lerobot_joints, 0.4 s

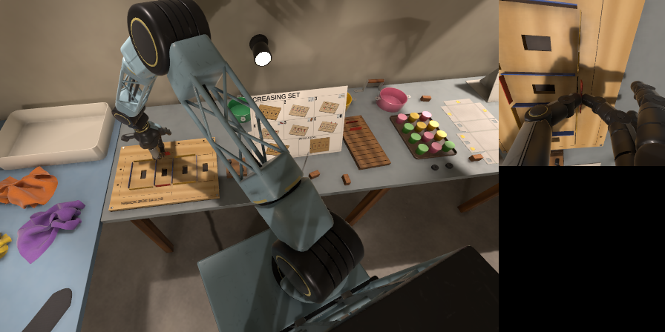R joints -14 54 12 90 -29 39 62, 756 252 67, 6 -12 -99, 95 -29 10, 0, tips 0 -12 175, 30 95 177, 0 8 177, -30 100 174. Torso joints 583. Base. Head -25 56. Camera 4 174 922, 50 -24 -83, -42 -91 0
{"j1.pos": -14.4, "j2.pos": 54.2, "j3.pos": 12.3, "j4.pos": 90.1, "j5.pos": -28.8, "j6.pos": 39.0, "j7.pos": 61.7, "grip.pos": 0, "thumb_x.pos": 0.0, "thumb_y.pos": -12.0, "thumb_z.pos": 175.1, "index_x.pos": 30.3, "index_y.pos": 94.8, "index_z.pos": 176.5, "middle_x.pos": 0.0, "middle_y.pos": 7.7, "middle_z.pos": 177.5, "ring_x.pos": -30.3, "ring_y.pos": 100.1, "ring_z.pos": 174.4, "t1.pos": 583.4, "forward.pos": 0.0, "left.pos": 0.0, "turn_left.pos": 0.0, "pan.pos": -25.0, "tilt.pos": 56.3}

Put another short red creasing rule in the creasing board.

{"j1.pos": -15.5, "j2.pos": 54.5, "j3.pos": 11.1, "j4.pos": 91.4, "j5.pos": -29.6, "j6.pos": 37.0, "j7.pos": 63.2, "grip.pos": 0, "thumb_x.pos": 0.0, "thumb_y.pos": -1.4, "thumb_z.pos": 170.4, "index_x.pos": 30.3, "index_y.pos": 94.8, "index_z.pos": 176.6, "middle_x.pos": 0.0, "middle_y.pos": -7.5, "middle_z.pos": 169.4, "ring_x.pos": -30.3, "ring_y.pos": 99.7, "ring_z.pos": 174.6, "t1.pos": 583.5, "forward.pos": 0.0, "left.pos": -0.1, "turn_left.pos": 0.0, "pan.pos": -25.0, "tilt.pos": 56.3}
